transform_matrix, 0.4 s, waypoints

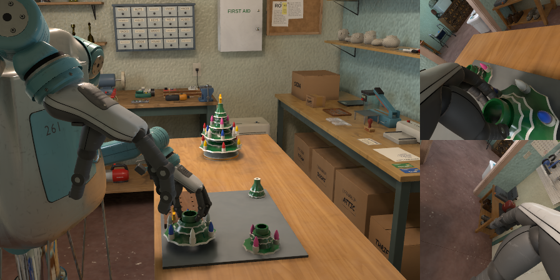R 429 -371 413, 0 0 -100, 100 0 0, 96, tips 15 -12 123, 21 106 124, 4 106 125. L 318 233 94, 0 0 -100, -100 5 0, 37, tips 15 -20 124, 24 -71 125, 6 -73 125. Base. Camera 662 -818 619, -25 93 -28, 97 26 -2
right matrix: -0.001 1.000 0.000 0.429 1.000 0.001 0.000 -0.371 0.000 0.000 -1.000 0.413; gripper: 0.096; thumb: 0.015 -0.012 0.123; index: 0.021 0.106 0.124; middle: 0.004 0.106 0.125
left matrix: -0.052 -0.999 0.001 0.318 -0.999 0.052 0.002 0.233 -0.002 -0.001 -1.000 0.094; gripper: 0.037; thumb: 0.015 -0.020 0.124; index: 0.024 -0.071 0.125; middle: 0.006 -0.073 0.125
base: 0.000 0.000 0.000

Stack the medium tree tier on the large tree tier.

right matrix: -0.001 1.000 0.000 0.429 1.000 0.001 -0.001 -0.371 -0.001 0.000 -1.000 0.413
left matrix: 0.260 -0.966 0.003 0.287 -0.966 -0.260 0.000 0.325 0.001 -0.003 -1.000 0.146; gripper: 0.022; thumb: 0.018 -0.048 0.116; index: 0.022 -0.057 0.122; middle: 0.006 -0.061 0.121
